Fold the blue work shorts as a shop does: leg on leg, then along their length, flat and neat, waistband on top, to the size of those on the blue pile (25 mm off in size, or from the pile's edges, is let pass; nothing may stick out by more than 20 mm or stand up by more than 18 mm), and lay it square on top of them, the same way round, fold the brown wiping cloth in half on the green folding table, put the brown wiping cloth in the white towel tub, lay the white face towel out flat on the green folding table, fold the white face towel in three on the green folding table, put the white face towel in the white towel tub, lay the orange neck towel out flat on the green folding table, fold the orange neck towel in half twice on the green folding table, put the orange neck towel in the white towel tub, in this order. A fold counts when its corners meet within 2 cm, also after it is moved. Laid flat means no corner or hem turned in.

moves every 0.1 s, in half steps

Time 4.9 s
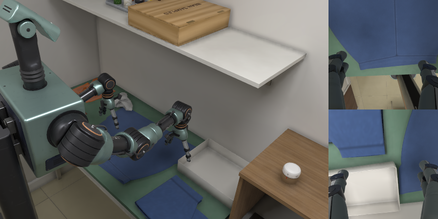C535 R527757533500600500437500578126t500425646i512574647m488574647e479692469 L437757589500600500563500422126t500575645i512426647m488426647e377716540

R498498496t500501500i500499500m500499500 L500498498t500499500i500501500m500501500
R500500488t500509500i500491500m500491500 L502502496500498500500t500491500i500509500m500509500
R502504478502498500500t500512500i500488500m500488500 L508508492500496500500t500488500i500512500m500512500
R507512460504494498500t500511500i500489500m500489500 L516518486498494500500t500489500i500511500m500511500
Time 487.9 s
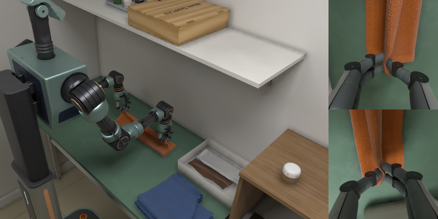C535 R513788589506598517570484570000t500490646i512505647m488506646e455729521 L450786655517598506430516430000t500512646i512495647m488495646e382728597

R498498498500500500500
hold
hold
hold
hold
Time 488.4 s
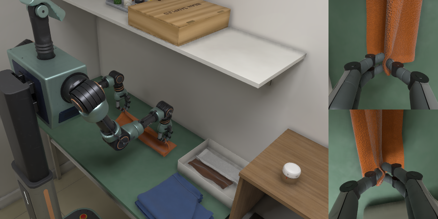C535 R513788589505598517570484570000t500490646i512505647m488506646e455729521 L450786656517598506430516430000t500512646i512495647m488495646e382728597

R498500498 L496502498
R498502498 L496506498
R500506498 L496510498
R500508498 L496514496
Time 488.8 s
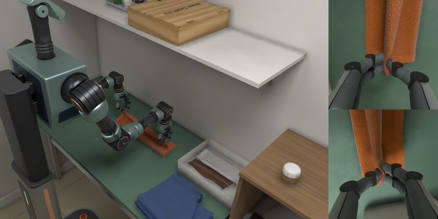C535 R513789589505598517570484570000t500490646i512505647m488506646e455729521 L450787655517598506430516430000t500512646i512495647m488495646e381728597

R500508498 L496516496
R500510500 L496518498
R500512500 L498516500
R502512500502500498500 L500516500
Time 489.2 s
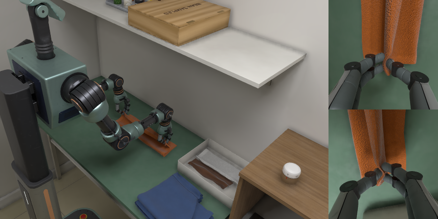C535 R513792589505598517570484570000t500490646i512505647m488506646e455729521 L449791655517598506430516430000t500512646i512495647m488495646e381729597

R506512504 L504514504502500498500
R506512506502500498500 L504514506
R510510508 L506512508502500496500
R510510508502500498500 L508508508504500496500
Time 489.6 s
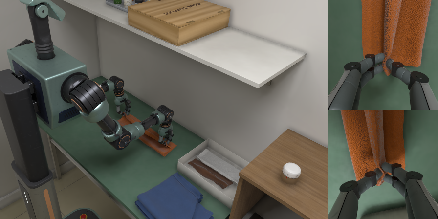C535 R515795591507598518570483569000t500491646i512505647m488506647e457728522 L451795657518598507430518431000t500512646i512495647m488495646e382728598

R508506508 L506506506
R504504504502500498500 L504502502
R502500502
L500498500
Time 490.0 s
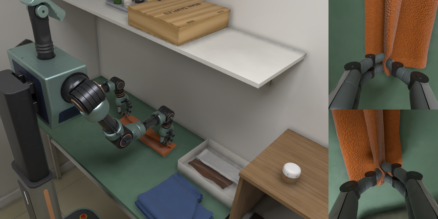C535 R516796592508598519570481569000t500491646i512505647m488506647e458728523 L452796658519598508430519431000t500512646i512495647m488495646e382727599

hold
hold
R498496496 L496496498
R494492494 L494492496
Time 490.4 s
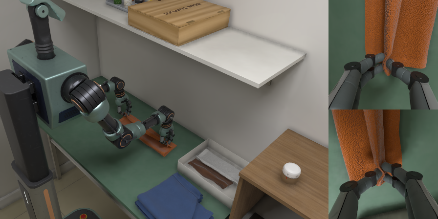C535 R516796592508598519570481569000t500491646i512505647m488506647e458728523 L452796658519598508430519431000t500512646i512495647m488495646e383727599

R490486490498500500500 L492490492
R486484486 L490488490498500502500
R486482484498500502500 L488486490
R486480484 L490486490498500502500
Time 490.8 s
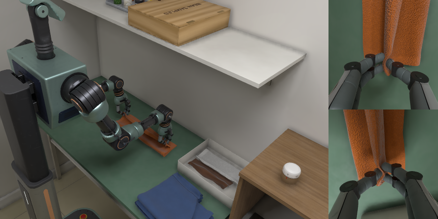C535 R513792589507598518570482569000t500491646i512505647m488506647e455729521 L450793656518598507430518431000t500512646i512495647m488495646e381728598

R484480484 L490488490
R482480484498500502500 L490486490
R484480482 L490488490498500502500
R484480482498500502500 L490488492
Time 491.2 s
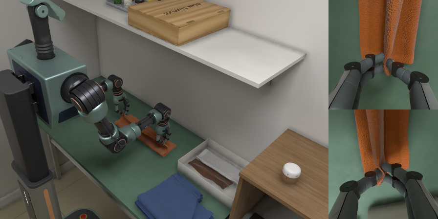C535 R510789586506598517570484570000t500491646i512505647m488506647e452731518 L448791654517598505430516430000t500512646i512495647m488495646e380729596

R484482484498500502500 L492488494498500502500
R486486486498500502500 L492492494
R490488488 L494494496498500502500
R494492492
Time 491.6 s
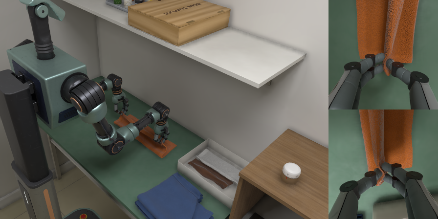C535 R507786584505599516570485570000t500491646i512505647m488506647e450732517 L447790653516599504430514430000t500512646i512495647m488495646e379730595

R498498498
R502502502 L500500500
R506506504 L502502502502500500500
R508510506 L502504502
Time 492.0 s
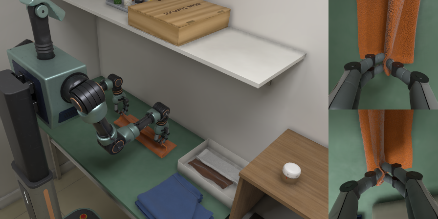C535 R508787584505599516570486570000t500490646i512505647m488506647e450732517 L447790653516599505430514430000t500512646i512495647m488495646e380729596

R510512508 L502504502
R510512508502500498500 L502504504502500498500
R508514508 L502504504
R508512508 L502506502
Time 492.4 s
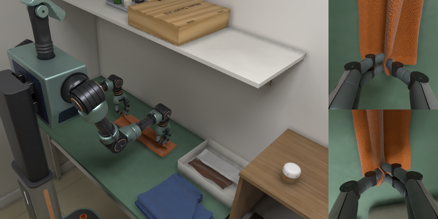C535 R510791587505599516570485570000t500491646i512505647m488506647e452731519 L448792654516598505430515430000t500512646i512495647m488495646e380729596

R506506506 L502502502
R504504504 L500500500
hold
L498498500
hold
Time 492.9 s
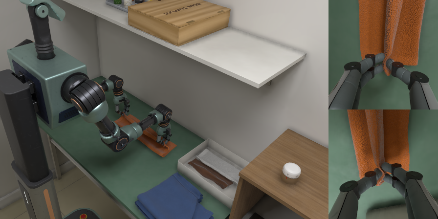C535 R511792588505598517570485570000t500491646i512505647m488506647e454730520 L449793655516598505430515430000t500512646i512495647m488495646e381729597

hold
R502500500 L500500500
R504504502500500498500 L502502502502500498500
R506506504502500498500 L504506504
R508508508502500498500 L506508506502500498500
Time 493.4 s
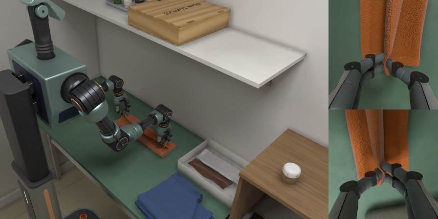C535 R512793588506598517570484570000t500491646i512505647m488506647e454730520 L449793655517598506430517430000t500512646i512495647m488495646e381729597

R510512508502500498500 L508510508502500498500
R510514510502500496500 L508512510502500498500
R510514510502500496500 L508512510502500498500
R512512510504500498500 L508510510504500496500
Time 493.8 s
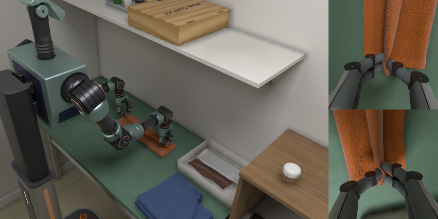C535 R515796591508598518570481569000t500491646i512505647m488506647e456728522 L452796658518598507430518431000t500512646i512495647m488495646e383727599

R512512508 L508510508
R508510508502500498500 L506508506
R506506506 L504504504502500498500
R504504504 L502504502
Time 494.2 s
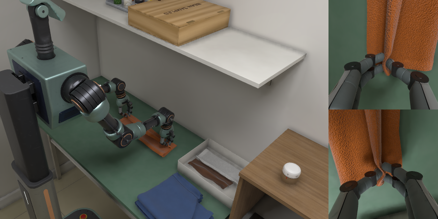C535 R517799593509598520569480569000t500491646i512505647m488506647e459727523 L453799659520598509431521431000t500512646i512495647m488495646e384726601

hold
hold
hold
R500498498t500516492i500488494m500490495 L500496500t500483491i500513493m500509495
R502496500502500498500t500500497i500504498m500505499 L500496502t500498497i500497498m500495499
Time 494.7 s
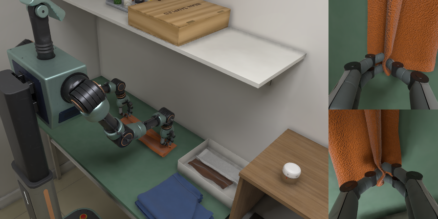C535 R517799593509598520569480569000t500490646i512505647m488506647e459727524 L454799660520597509431521431000t500512646i512495647m488494646e384726601

R502496502t500482499i500521499m500521500 L502496502t500516500i500478500m500478501
R502496502t500475500i500527500m500524500 L500496502t500522500i500477500m500475501
R502494502t500476500i500526500m500524500 L502496502t500522500i500474500m500477501
R502494502t500488500i500514500m500513500 L502496500t500511500i500486500m500488500
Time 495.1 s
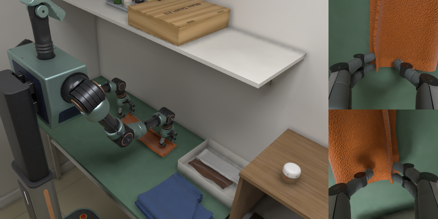C535 R518799594510597521569478569041t500469645i512528647m488527646e459727524 L454799660520597509431521431041t500531646i512474647m488472647e385725602

R502496502i500505500 L502494500502500498500
R502496502
R502494502 L500496500
R502494502t500501500 L502496502
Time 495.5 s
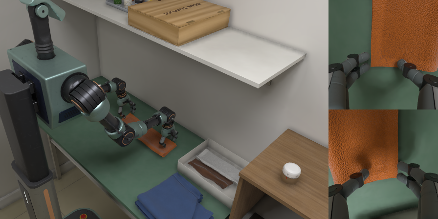C535 R519798595510597521569478569051t500465645i512533647m488533646e460726525 L455798661521597510431522431051t500535646i512467647m488467647e385726602

R502496502 L502496502
R502496502502500498500 L502496502
R502496502 L502494502
R500496500 L500494502
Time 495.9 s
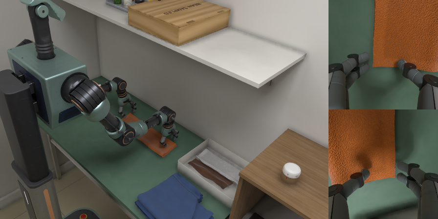C535 R520798596510597522569477569050t500466645i512533647m488533646e461726525 L456798662521597510431522431051t500535646i512467647m488467647e385725602

R500492500 L500494500
R500490502 L500492500
R502486504 L502486502502500498500
R504482504 L504482504
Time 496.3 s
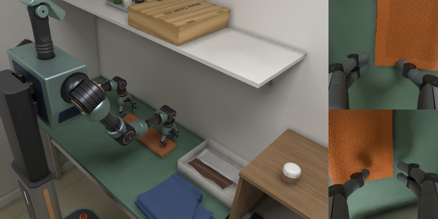C535 R520796596510597521569477569050t500466645i512533647m488533646e461725525 L456796662522597511431523431051t500535646i512467647m488467647e385725602

R506478504 L504478504
R506478506502500498500 L506476504
R508476506 L506476504
R506476506 L506476506
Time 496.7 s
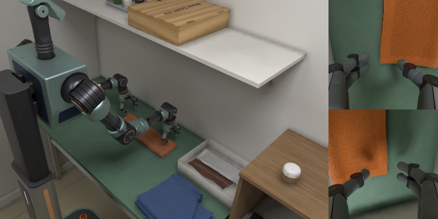C535 R522792598511597522569476569050t500466645i512533647m488533646e462725526 L457792663522597511431523431051t500535646i512467647m488467647e386724603

R506478506 L504478506502500498500
R504482504 L504482504
R502484502 L502486502
R502488502 L502488502
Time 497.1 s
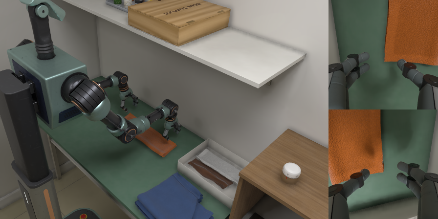C535 R523788599511597522569476568050t500466645i512533647m488533646e463724527 L459788665523597512431524432051t500535646i512467647m488467647e387724604

L500492500
hold
hold
hold
R498496496 L498498496498496500500
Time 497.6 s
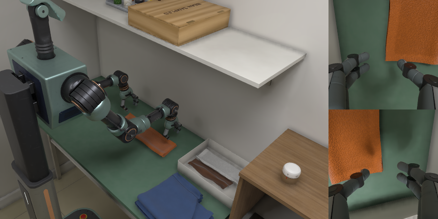C535 R523788599511597522569476568050t500466645i512533647m488533646e463723527 L459787665523597512431524432051t500535646i512467647m488467647e387723604

R496492496 L496500496498488500500
R494490496 L496500496496480500500
R492488494500502500500 L494500494494474500500
R492488494498502500500 L492500492494470500500
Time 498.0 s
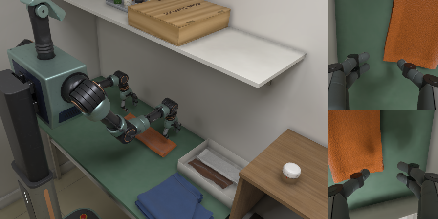C535 R523786599511597522569476568050t500466645i512533647m488533646e462724527 L458788665521597512439522424051t500535646i512467647m488467647e387723603

R490486494498502502500 L492500490494466500500
R490486494498502502500 L492500492492466500500
R492486492498502502500 L492502492492464500500
R492484494 L490502492492464500500
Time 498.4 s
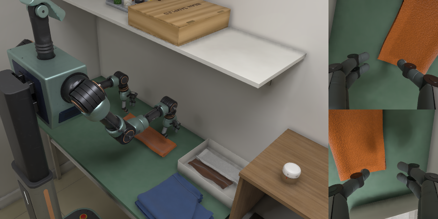C535 R521784598511597521570478567050t500466645i512533647m488533646e461725527 L457788663518598511460518410051t500535646i512467647m488467647e387724602

R492484494498502502500 L492500492492466500500
R490486494 L492500492492466500500
R492486494498502502500 L492502492492464500500
R492486494 L492502492492464500500
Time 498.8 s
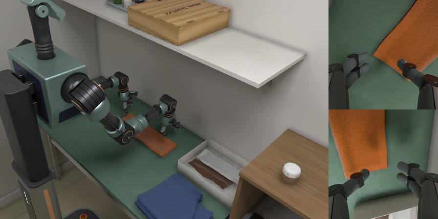C535 R519781596509598519572480567050t500466645i512533647m488533646e460725526 L455789661515598510489511401051t500535646i512467647m488467647e387724602

R492484494 L492502492492466500500
R490486492498502502500 L492500492492466502500
R490486492 L490500492492464502500
R492486494498502502500 L492500492494464500500
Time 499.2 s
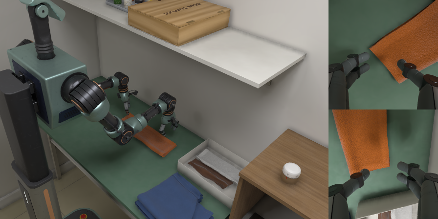C535 R518778595509598518573482566050t500466645i512533647m488533646e458726526 L454790660512599507516505401051t500535646i512467647m488467647e388724602

R492486494 L492502492494466500500
R492484494498502502500 L492502492492464500500
R492486492 L492500492492466500500
R492484494498502500500 L492500494492466500500
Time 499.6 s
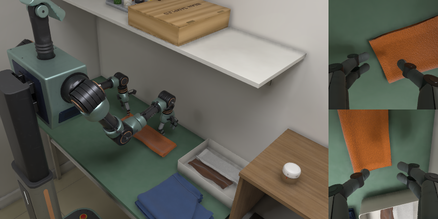C535 R516775594508598517574483565050t500466645i512533647m488533646e458726526 L452791658510599505541500409051t500535646i512467647m488467647e387724602

R490484494498502502500 L490500492492464500500
R490484494498502502500 L490500492492464500500
R492486494 L492502492492466500500
R492488494498502502500 L492502494494470500500
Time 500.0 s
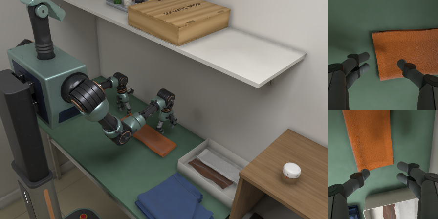C535 R515772593507599515575485565050t500466645i512533647m488533646e456726526 L451791657509600502562496422051t500535646i512467647m488467647e387724602

R492488494 L494500494494472500500
R494490496 L494500494496478500500
R496494496 L496498496498486500500
hold
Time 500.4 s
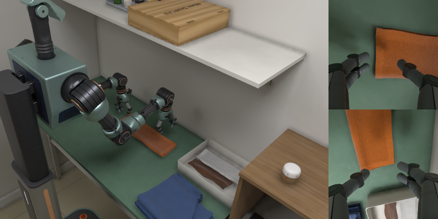C535 R514771592506599514575486564050t500466645i512533647m488533646e456726526 L450792656509600500576493436051t500535646i512467647m488467647e386725602

hold
R498498498 L500498498500500500500
hold
L498498498
L496498500 B500500499
L492498502500498500500 B500500497
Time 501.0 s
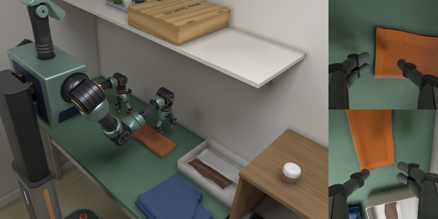C535 R514770592506599514575486564050t500466645i512533647m488533646e456726526 L450792656509600500577493436051t500535646i512467647m488467647e386725602

L490496504 B500499496
L486498506500498500500 B499499494
L484498508500496500500 B499499492
L480496510500496500500 B499498491
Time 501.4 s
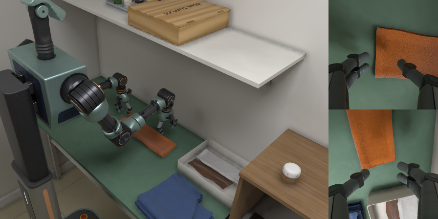C535 R515771589506599514577486563050t500466645i512533647m488533646e456726525 L450792656509600500577493436051t500535646i512467647m488467647e386725602

L476496512500496500500 B499498490
L474498514500496500500 B499498488
L472498515500494500500 B499498486
L468498519500494500500 B498497485
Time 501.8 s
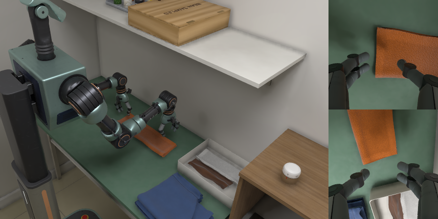C535 R518770583507599514579486560050t500466645i512533647m488533646e456726521 L449792656509600500577493436051t500535646i512467647m488467647e385726603

L466498519500494500500 B498497484
L462498519500492500500 B498497482
L460498521500492500500 B499497480
L458498523500492500500 B498497480
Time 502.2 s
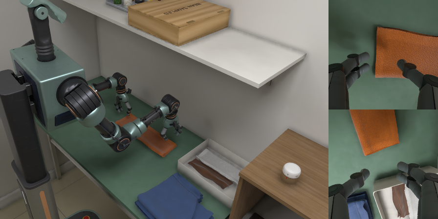C535 R521770574508599514582486556050t500466645i512533647m488533646e457726515 L449792656509600499577493436051t500535646i512467647m488467647e384728604

L458498525500492500500 B498497480
L456498525500492500500 B498497479
L454496527500492500500 B498496477
L454498527500490500500 B498496477
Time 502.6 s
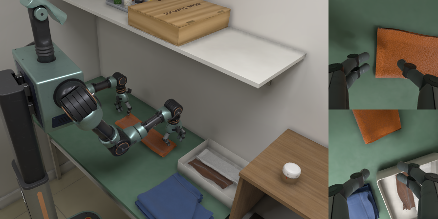C535 R525770564509599513585486550050t500466645i512533647m488533646e457726509 L449792656509600499577493436051t500535646i512467647m488467647e382728606

L452498525500490500500 B498496476
L452496527502490500500 B497496476
L450498527500490500500 B497496476
L449498529500492500500 B498496476
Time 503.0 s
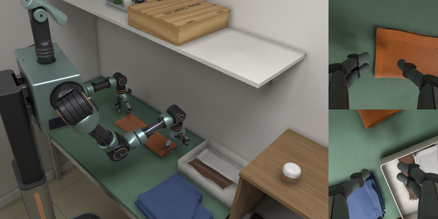C535 R528771551509599512589486544050t500466645i512533647m488533646e456726501 L449792656509600500577493437051t500535646i512467647m488467647e380728609

L449498529500492500500 B498496476
L452498527500490500500 B498496476
L452498527500490500500 B497496476
L454496527500490500500 B498496477
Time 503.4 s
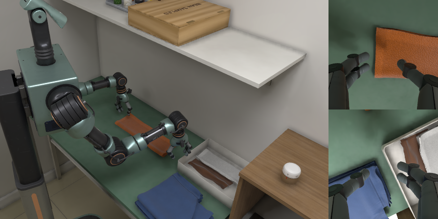C535 R530771538510599512592486537050t500466645i512533647m488533646e455726494 L450792656509600499577493436051t500535646i512467647m488467647e378727612

L452496527500490500500 B498496477
L454498525500492500500 B498496477
L458498525500492500500 B497497479
L458498523500492500500 B498497480
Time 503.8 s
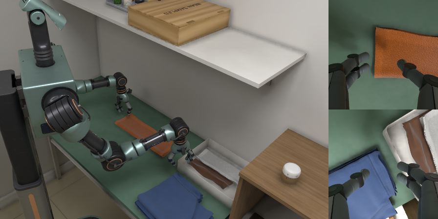C535 R531770527511599511594486531050t500466645i512533647m488533646e453726487 L450792656509600499577493436051t500535646i512467647m488467647e376724616

L458498523500492500500 B498497480
L460498523500492500500 B498497480
L464496519502494500500 B498497482
L466496517500494500500 B499497483
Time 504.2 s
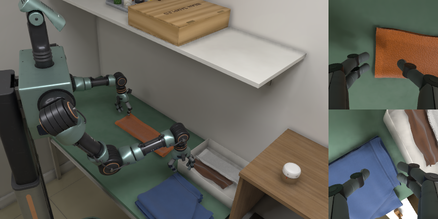C535 R532770516512599510596486525050t500466645i512533647m488533646e451726481 L449792656509600500577493436051t500535646i512467647m488467647e375721619

L470498515500494500500 B499497485
L472498515500494500500 B499498487
L474498514500494500500 B499498488
L478496512 B499498489
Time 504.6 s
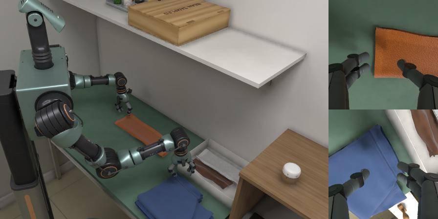C535 R532770508512599510597486521050t500466645i512533647m488533646e450726477 L450792656509600499577493436051t500535646i512467647m488467647e374718621

L480498510500498500500 B499498491
L484496508500496500500 B499499493
L488498504 B499499494
L492498502 B499499496
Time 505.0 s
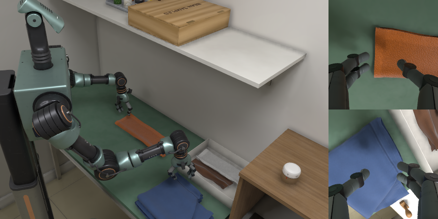C535 R532770504512599509597486519050t500466645i512533647m488533646e449726475 L450792656509600499577493436051t500535646i512467647m488467647e374716623

L494498502 B500500498
hold
hold
hold
